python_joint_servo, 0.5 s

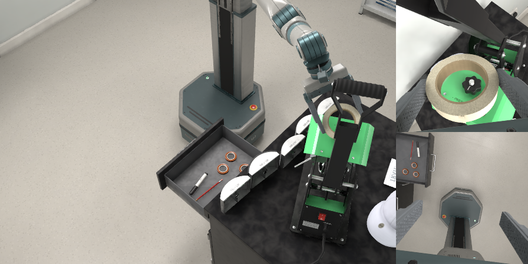R joints 147 -7 -115 41 -30 115 -131, 520 60 1031, 0 0 -100, 0 -100 0, 128. L joints 86 65 -27 39 13 -96 2, 482 987 726, 0 55 -83, 79 -51 -34, 111. Torso joints 815. Camera 1329 1315 1767, -40 -47 -79, -70 71 -7
right.servo_j([2.571, -0.123, -2.000, 0.717, -0.517, 2.001, -2.285])
right.gripper.move(0.128)
left.servo_j([1.501, 1.130, -0.473, 0.684, 0.219, -1.678, 0.029])
left.gripper.move(0.111)
torso.move(0.815)

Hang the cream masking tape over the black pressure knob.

right.servo_j([2.570, -0.124, -2.000, 0.716, -0.517, 2.002, -2.285])
left.servo_j([1.395, 1.151, -0.437, 0.698, 0.269, -1.636, 0.059])
left.gripper.move(0.093)
